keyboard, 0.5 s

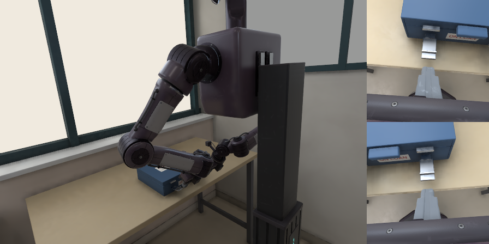R 90 525 996, -38 82 43, 75 0 67, 0. L -30 525 890, -38 82 43, 74 -1 67, 0. Base. Camera 612, -2 23 97, 100 7 0

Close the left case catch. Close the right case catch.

R> a8 f39 w9 L> a7 f39 w8
